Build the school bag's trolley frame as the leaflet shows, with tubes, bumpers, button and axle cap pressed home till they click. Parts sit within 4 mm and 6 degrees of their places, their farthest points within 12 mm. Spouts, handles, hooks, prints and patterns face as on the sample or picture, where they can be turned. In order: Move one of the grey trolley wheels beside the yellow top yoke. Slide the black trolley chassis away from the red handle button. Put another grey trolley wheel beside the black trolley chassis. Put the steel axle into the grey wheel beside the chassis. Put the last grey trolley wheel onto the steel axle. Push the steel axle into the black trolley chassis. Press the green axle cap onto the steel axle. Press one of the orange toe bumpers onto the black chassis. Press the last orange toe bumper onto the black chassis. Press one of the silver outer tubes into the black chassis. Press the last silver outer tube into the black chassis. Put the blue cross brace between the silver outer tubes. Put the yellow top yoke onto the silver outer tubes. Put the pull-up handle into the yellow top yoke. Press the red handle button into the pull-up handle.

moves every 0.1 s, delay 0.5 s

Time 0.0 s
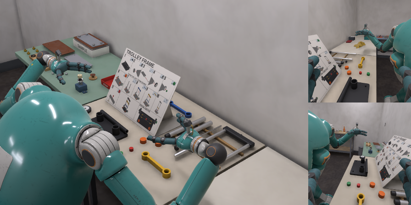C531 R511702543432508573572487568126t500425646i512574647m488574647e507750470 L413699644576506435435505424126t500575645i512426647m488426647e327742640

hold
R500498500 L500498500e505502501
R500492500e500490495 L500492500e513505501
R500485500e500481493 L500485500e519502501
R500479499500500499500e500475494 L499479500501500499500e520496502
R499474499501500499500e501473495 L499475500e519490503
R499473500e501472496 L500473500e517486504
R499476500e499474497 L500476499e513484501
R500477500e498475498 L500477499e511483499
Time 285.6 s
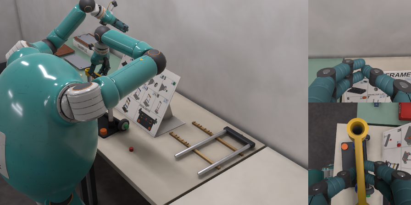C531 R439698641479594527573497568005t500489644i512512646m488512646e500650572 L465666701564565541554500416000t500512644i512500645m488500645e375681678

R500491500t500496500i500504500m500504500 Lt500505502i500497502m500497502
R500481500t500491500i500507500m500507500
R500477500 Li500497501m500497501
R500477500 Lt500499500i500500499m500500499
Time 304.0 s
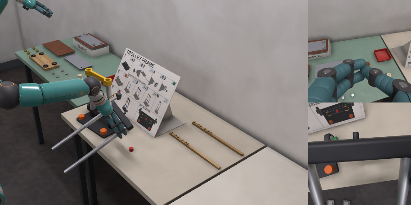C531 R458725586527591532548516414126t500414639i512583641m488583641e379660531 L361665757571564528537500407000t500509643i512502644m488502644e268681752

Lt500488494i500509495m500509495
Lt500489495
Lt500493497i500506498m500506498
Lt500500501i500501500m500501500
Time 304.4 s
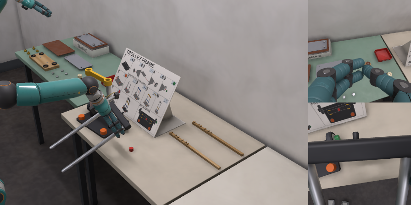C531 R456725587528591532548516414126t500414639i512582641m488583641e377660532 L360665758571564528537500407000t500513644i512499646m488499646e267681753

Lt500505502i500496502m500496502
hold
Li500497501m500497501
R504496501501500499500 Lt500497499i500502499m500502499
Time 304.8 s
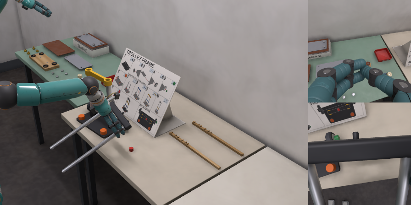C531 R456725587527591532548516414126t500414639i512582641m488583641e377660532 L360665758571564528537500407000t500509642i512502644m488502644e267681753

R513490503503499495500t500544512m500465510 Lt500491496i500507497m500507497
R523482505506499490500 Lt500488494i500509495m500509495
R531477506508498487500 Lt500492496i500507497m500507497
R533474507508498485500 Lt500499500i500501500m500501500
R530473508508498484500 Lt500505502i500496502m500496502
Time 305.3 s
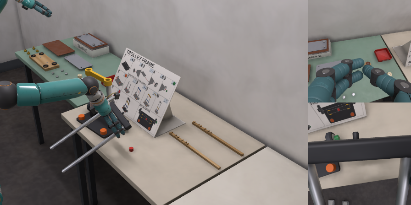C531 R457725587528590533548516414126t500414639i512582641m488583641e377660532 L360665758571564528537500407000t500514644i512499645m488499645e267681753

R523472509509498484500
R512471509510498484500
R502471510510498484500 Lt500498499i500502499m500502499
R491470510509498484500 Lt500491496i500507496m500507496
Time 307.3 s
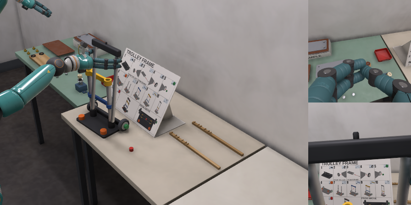C531 R451662617572514568568503427126t500414639i512583641m488583641e366668517 L360665758571564528537500407000t500509642i512502644m488502644e267681753

R482462531502499497500e518492530 Lt500490496i500507496m500507496
R483459529503500496500e517489530 Lt500488494i500509495m500509495
R485466526502500497500 Lt500491495
R489476520501499498500 Lt500497499i500503499m500503499
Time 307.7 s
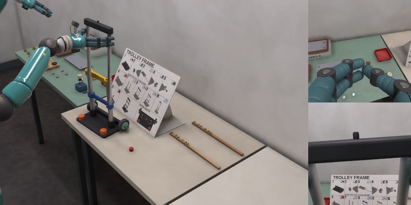C531 R444644630572507569569502428126t500414639i512583641m488583641e372669526 L360665758571564528537500407000t500513644i512499645m488499645e267681753

R493484510 Lt500504502i500498502m500498502
Lt500505502i500497502m500497502
R500500500
R500500500 Lt500501500i500499500m500499500
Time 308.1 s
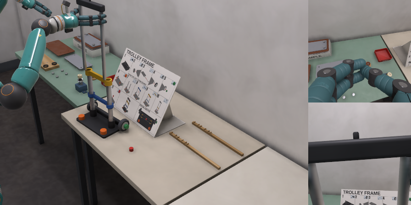C531 R436627643572501569569500428126t500414639i512583641m488583641e380665539 L360665758571564528537500407000t500509642i512502644m488502644e267681753

L501500499t500496499i500502499m500502499
L505501490500504498500t500506501i500490502m500490502
L510502479499508495500t500529504i500463505m500463505
L516504469499511493500t500547503i500449504m500449504
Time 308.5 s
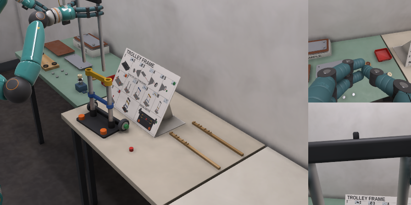C531 R434622647572499570570500428126t500414639i512583641m488583641e383663545 L360665758571564528537500407000t500512644i512500645m488500645e267681753

L520504463499514492500t500543500i500450499m500450499
L521505460498515491500i500467496m500467496
L521506460498515491500t500511498
L520507460499515491500
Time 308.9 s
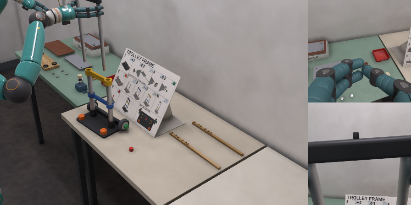C531 R434622647571499570570500429126t500414639i512583641m488583641e383663545 L362666754574563525533499406001t500514644i512496646m488496646e267682753

L520507461499515491500
Rt500546512m500467510 L521508462498515491500
L521509462498515491500
L520509462498514491500
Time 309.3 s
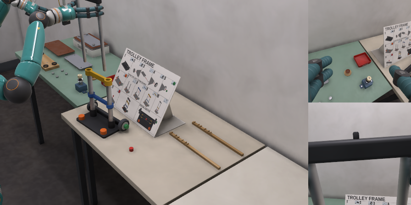C531 R434622647571499570570500429126t500414639i512583641m488583641e383663545 L371668738584553507512494401099t500560646i512444648m488444648e271689749

L520509462499515491500
L520509462499515491500
L519509460498515491500
L519508459498515492500
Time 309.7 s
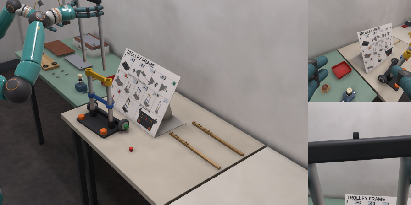C531 R434622647572499570570500428126t500414639i512583641m488583641e383663545 L380671720590542486488492401104t500561646i512440646m488440646e276698742

L519507459499514491500
L518506459499514491500
L517506459498514492500
L515505465499512493500
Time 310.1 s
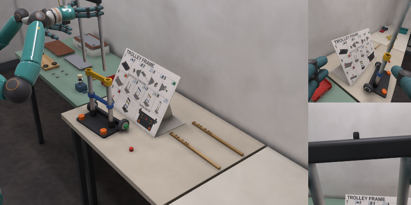C531 R434622647572499570570500428126t500414639i512583641m488583641e383663545 L390675702589529465465493407105t500562646i512440646m488440646e281705735

L511504474499509494500
L506502486499505497500
L502501495500502499500
hold
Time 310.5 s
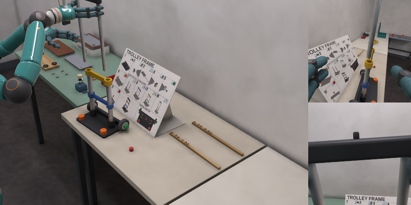C531 R434622647572499570570500428126t500414639i512583641m488583641e383663545 L398677683582517445444497417105t500562646i512440646m488440646e288709727

hold
R503503497500501500500
R506506494
R508507492499501501500
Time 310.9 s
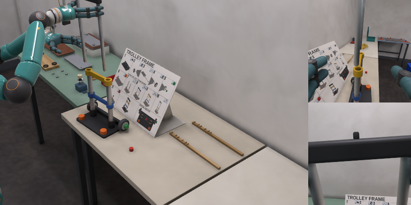C531 R434622647571499570570500429126t500414639i512583641m488583641e383663545 L402679674576510435435500424105t500562646i512440646m488440646e293710721

R508506492
R507506493499501501500
R506507494
R504504497500500501500
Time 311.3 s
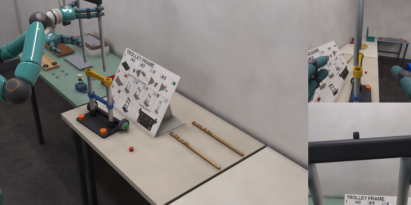C531 R435623646572499569569500428126t500414639i512583641m488583641e383663545 L402679674576510435435500424105t500562646i512440646m488440646e294710721

R502501499
hold
hold
R500503498
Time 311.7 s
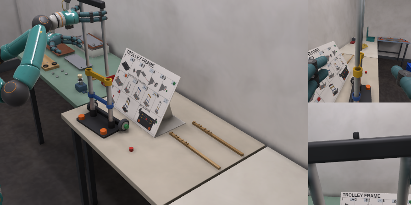C531 R438626643573501568568500427126t500414639i512583641m488583641e382664542 L402679674576510435435500424105t500562646i512440646m488440646e294710721

R500506497501500500500
R500507498
R499506499
R499506500
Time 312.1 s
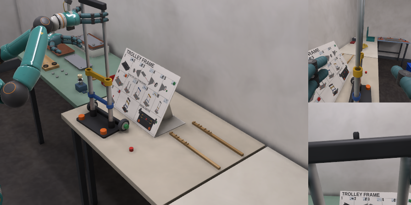C531 R439627643573502569569501427126t500414639i512583641m488583641e381665541 L402679674576510435435500424105t500562646i512440646m488440646e294710721

R500506500e498502498
R500507500e498502498
R500507500e499504499
R500508501e499505499
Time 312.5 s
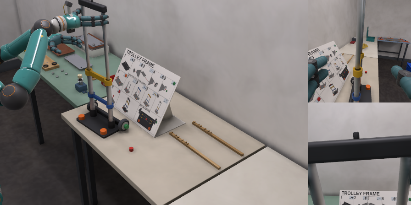C531 R439629642573501569569501427126t500414639i512583641m488583641e381666540 L402679674576511435435500424105t500562646i512440646m488440646e294710721

R500506500e499504499
Re499502499
R500502500
hold
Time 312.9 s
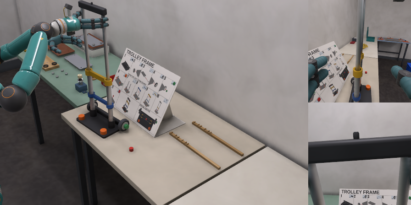C531 R439632642573501569569501427126t500414639i512583641m488583641e380668539 L402679674576510435435500424105t500562646i512440646m488440646e294709720

hold
R500511500 L494497511500496502500
R500522500 L487494522501491505500
R499528500e494518497 L481492530501488507500
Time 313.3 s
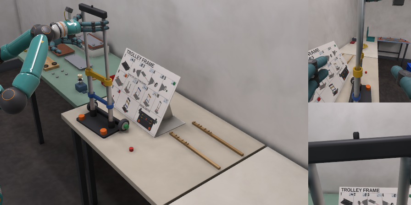C531 R439635642573501569569501427126t500414639i512583641m488583641e379670539 L402679674576510435435500424105t500562646i512440646m488440646e294710720

R499527500e493518497 L479491535501487508500
R500528500e493519498 L478492537501486509500
R500528500e493519498 L478491537502485509500
R500528500e493520499 L478493537502485509500
R500527500e492519500 L478493537501485509500
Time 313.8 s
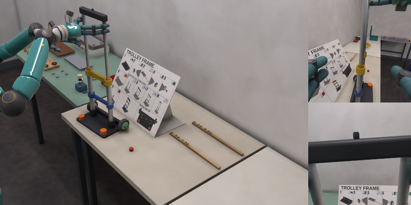C531 R439640642573501569569501427126t500414639i512583641m488583641e378673539 L400678678579514441440498420105t500562646i512440646m488440646e291709724

R500528501e491519500 L478494537501485509500
R500528501e491519500 L479494536502486508500
R500529500e490520501 L479496536502486509500
R500528500e490519501 L479496536501485509500
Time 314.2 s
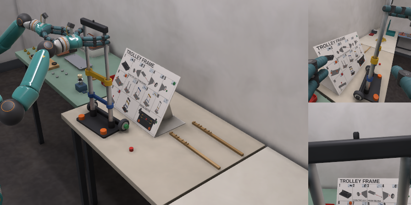C531 R439652642573501569569501427126t500415639i512583641m488583641e375682538 L390674695588526459460494409105t500562646i512440646m488440646e283707732

R500526500501500500500e490518501 L479494536502485509500
R500528501e489518502 L479497536502485509500
R500525501e490517502 L480496536501485509500
R499523501e490515502 L480496537501485509500
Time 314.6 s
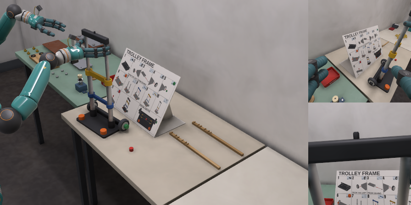C531 R439664642573501569569501427126t500415639i512583641m488583641e371690537 L380672712590538480482492402105t500562646i512440646m488440646e276702739

R500520500500500501500 L481497537502486509500
R500510501 L481494535502486508500
R500509501 L484497529501488507500
R500508501 L488498522501491506500
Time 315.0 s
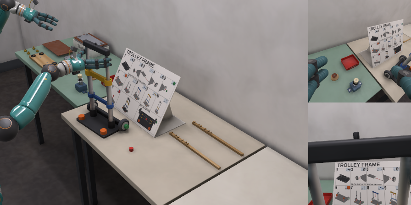C531 R439677642573501569569501427126t500415639i512583641m488583641e367699538 L370670728586550502506493400105t500562646i512440646m488440646e271695746

R500504501 L494499512501495503500
hold
hold
hold
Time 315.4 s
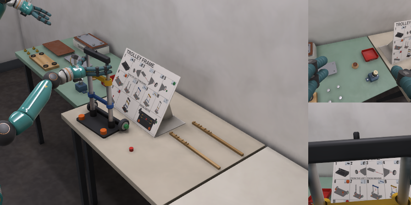C531 R439685642573501568568501427126t500415639i512583641m488584641e363704539 L361668745577561521529498404105t500562646i512440646m488440646e268687750

hold
hold
L501499500
hold
